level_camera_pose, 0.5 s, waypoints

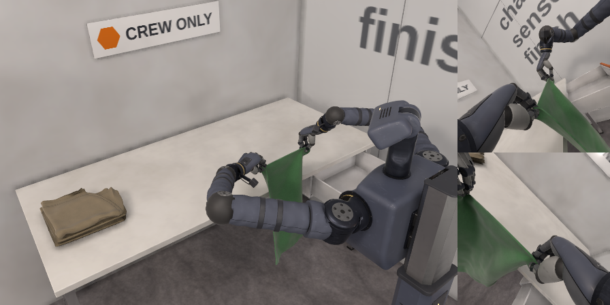R 295 890 1479, -2 100 2, -72 -3 69, 0, tips 16 48 121, 20 60 126, 3 58 125, -12 52 122, -28 54 109. L 94 890 1344, 41 75 52, -47 66 -59, 0, tips 17 -49 121, 20 -58 125, 3 -54 125, -13 -50 122, -28 -53 109. Base. Camera 1877, -2 51 86, 100 4 0
R574722620498600502428497569000t500500500i500500500m500500500r500500500l500500500 L524723586541575552453566441000t500500500i500500500m500500500r500500500l500500500 B500500500

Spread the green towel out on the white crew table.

R570734626501600499428501569000t506531479i500474487m502488494 L519734592540577550453564440000t504469480i500526488m502510494
